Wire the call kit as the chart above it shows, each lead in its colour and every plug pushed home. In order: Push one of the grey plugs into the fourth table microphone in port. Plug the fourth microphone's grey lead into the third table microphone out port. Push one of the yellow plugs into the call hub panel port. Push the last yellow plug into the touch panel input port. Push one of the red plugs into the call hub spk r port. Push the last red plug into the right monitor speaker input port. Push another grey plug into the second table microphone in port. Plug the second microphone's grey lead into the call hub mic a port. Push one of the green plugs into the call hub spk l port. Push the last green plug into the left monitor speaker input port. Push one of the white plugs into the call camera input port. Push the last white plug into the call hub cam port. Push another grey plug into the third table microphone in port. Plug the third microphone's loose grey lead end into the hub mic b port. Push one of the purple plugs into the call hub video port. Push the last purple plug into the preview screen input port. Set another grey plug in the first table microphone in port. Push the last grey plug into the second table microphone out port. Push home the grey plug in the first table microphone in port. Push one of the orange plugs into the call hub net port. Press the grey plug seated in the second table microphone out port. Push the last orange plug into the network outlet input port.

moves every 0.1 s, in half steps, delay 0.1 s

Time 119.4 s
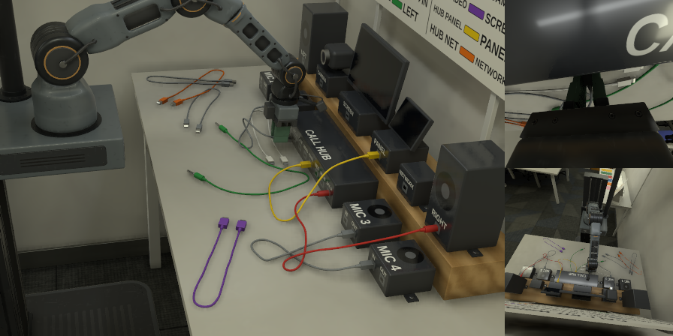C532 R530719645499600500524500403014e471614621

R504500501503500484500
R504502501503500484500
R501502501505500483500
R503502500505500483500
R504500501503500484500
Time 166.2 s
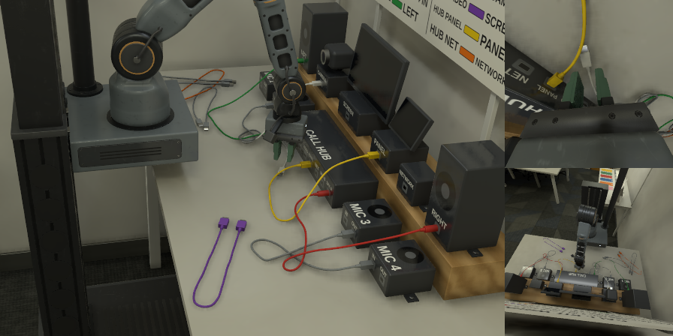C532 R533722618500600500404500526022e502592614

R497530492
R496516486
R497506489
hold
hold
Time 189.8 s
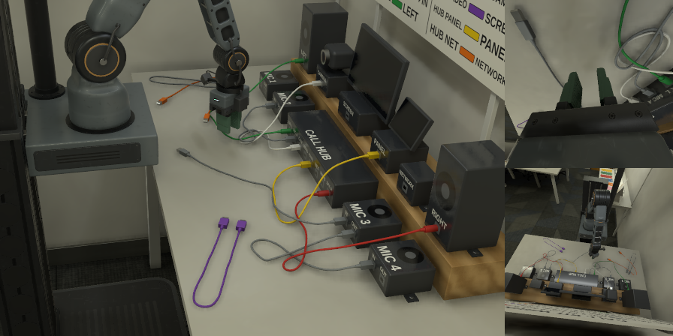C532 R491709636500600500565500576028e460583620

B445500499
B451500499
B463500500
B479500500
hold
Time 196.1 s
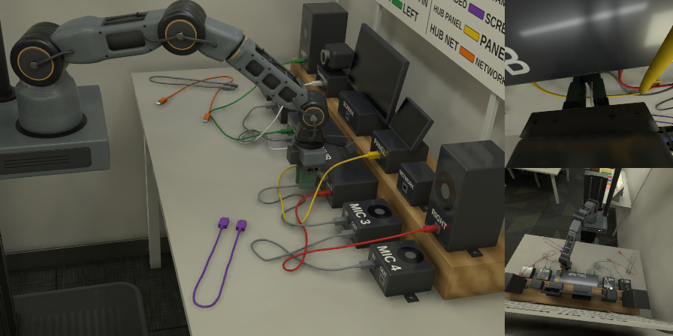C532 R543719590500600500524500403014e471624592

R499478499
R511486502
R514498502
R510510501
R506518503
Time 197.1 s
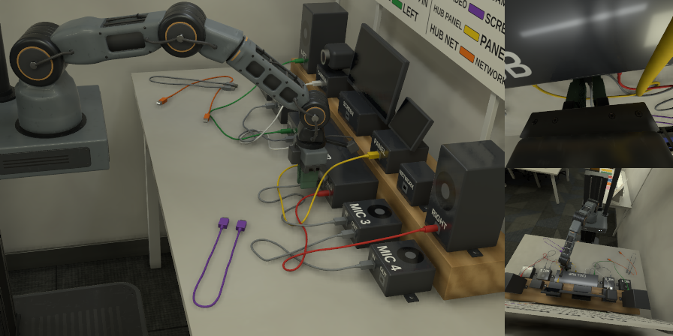C532 R546720591500600500524500403014e472628592

hold
R506500503
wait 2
R511500502500498497500
R517502505501498493500
R519502506502500491500
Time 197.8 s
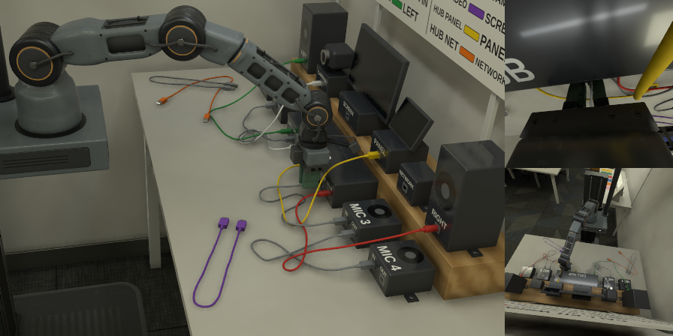C532 R547720591501600500524500403014e473630592

R517502505
R517498505499500501500
R517496505496500510500
R516496503498500509500
hold
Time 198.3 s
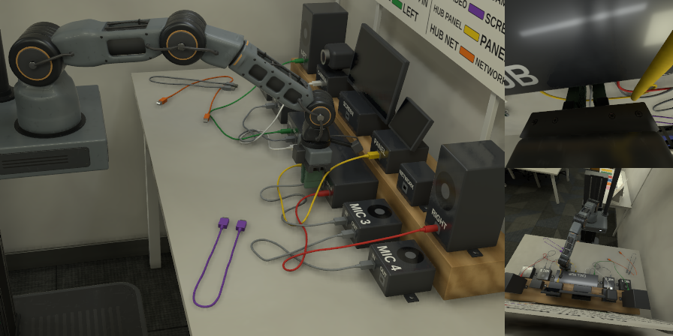C532 R548719591495600499524500403014e473635592

hold
hold
R513500504
R510500504
R514500505
R519500506500500494500
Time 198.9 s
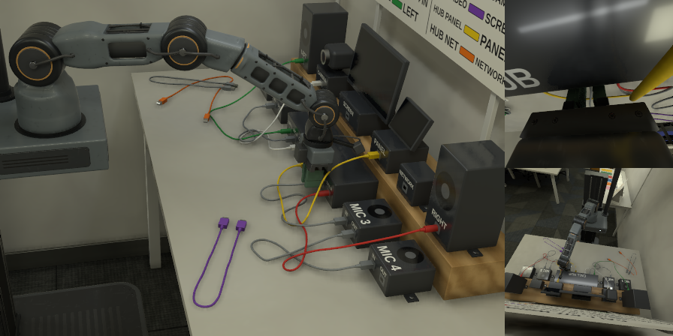C532 R548719591495600499524501403014e473635592

R523504507502500486500
R524508506505500477500
R520506505505498480500
hold
hold
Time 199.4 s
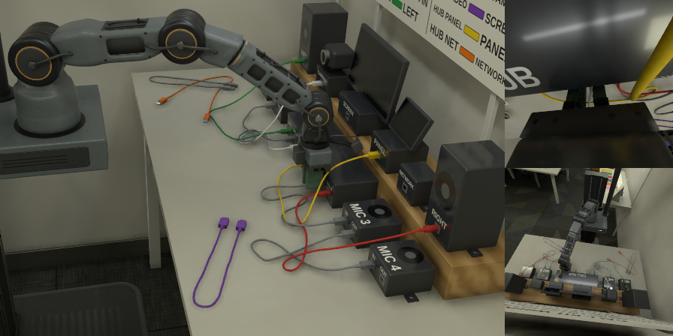C532 R548720591503600501524500403014e473631592

R509500502499500499500
R501498501497500506511
R500498500497498506500
R499498501
hold
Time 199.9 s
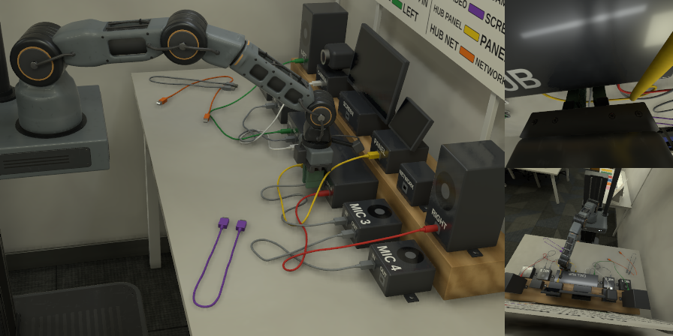C532 R548720591500600500524500403014e473632592

hold
R500500500
R499500501
hold
hold
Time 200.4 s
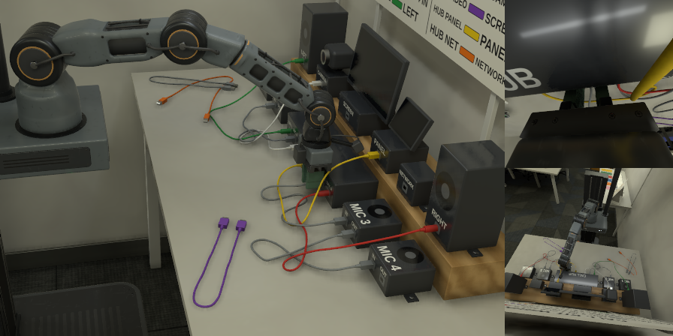C532 R548720592500600500525500403025e473632592

R501500499
R500496497
R497478497
R494456497
R480440493500496500500
R464436481501488499507
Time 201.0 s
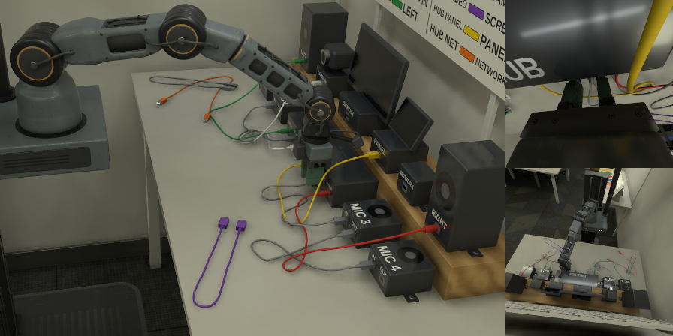C532 R546712591500600500526500403025e471624592

R447446460503468494500
R433462440503448494500
R421484423503434497500
R414500417501428501500
R409512413499424504500
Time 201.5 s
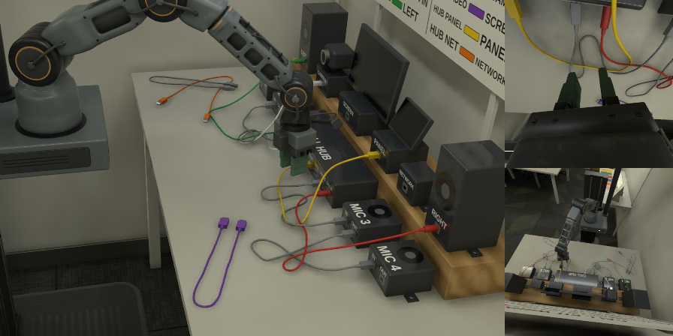C532 R531704577504600502561500421032e461603583

R411514414496424504500
R417516419497428503500
R427514429497436503500
R446510446497452503500
R463508464497468500500
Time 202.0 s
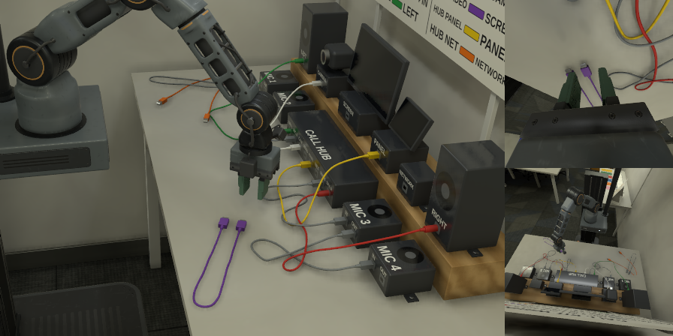C532 R509708555500600501597500474032e454597573

R482504481497484500500
hold
hold
hold
R498520493501500501497
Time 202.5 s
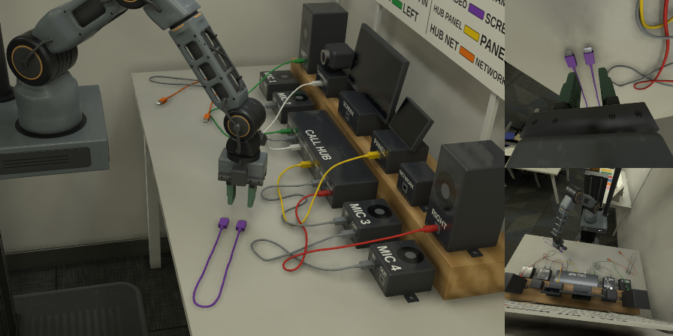C532 R507708552500600500598500481032e453596572

R498540487
R501560484
R501564487
R500558492
R500540497
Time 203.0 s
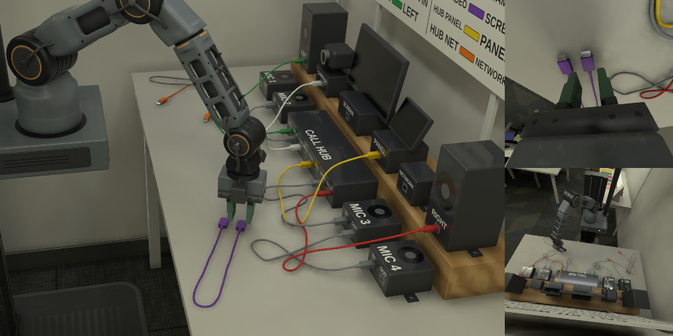C532 R506721550499600501598501481029e458606568

R500522500
hold
hold
R500500500500502500471
hold
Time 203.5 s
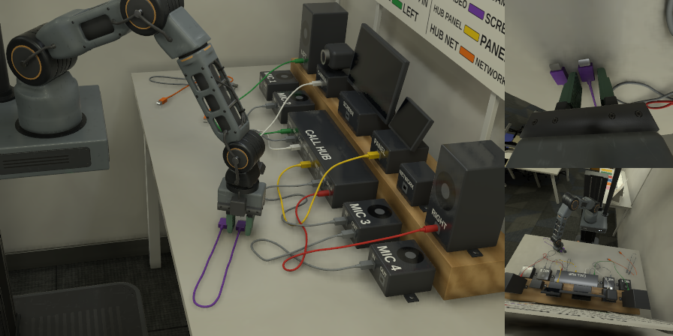C532 R506725549500600500598501480028e459608568

R500500500500500500500
hold
hold
hold
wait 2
R500478500
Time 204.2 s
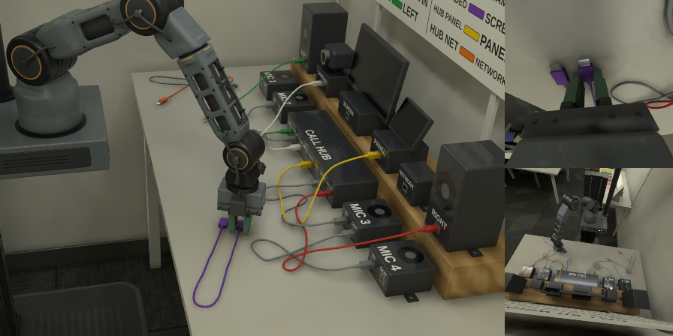C532 R506725549499600500598501481019e459608568

R500456500
R500438506500502500500
R502436515500508500500
R508446542500520500500
R511464572500534500500
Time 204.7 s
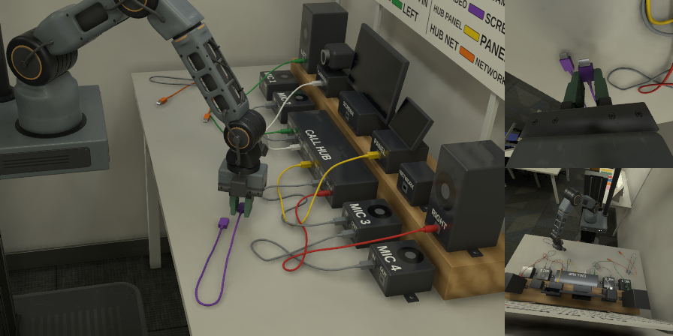C532 R507710555500600500596500471019e455598572

R516474598500546500500
R520476612500552500500
R526482618500554500500
R532492620500556500500
R541504618500554500500
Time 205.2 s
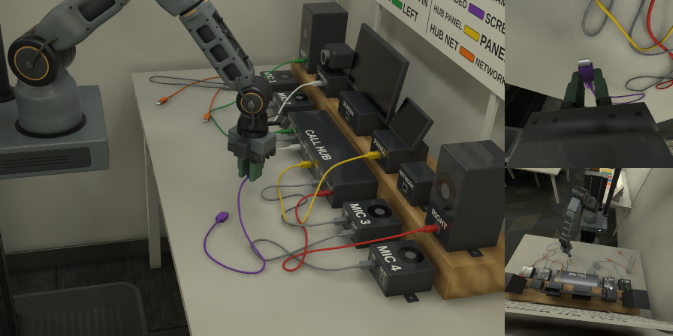C532 R513706582500600500575500434019e455595587

R547514615500552500500
R551524611501550501500
R554530608501548499500
R553532602501544499500
R549530592501540499500
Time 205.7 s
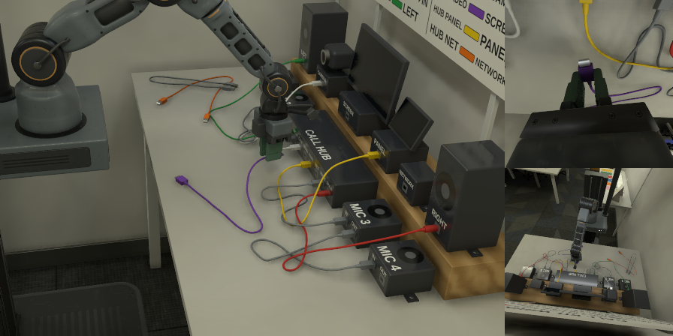C532 R527713613499600500537500407019e463606602

R539522570500532500500
R527516548500522500500
R514508523501512499500
R505502507501504499500
hold
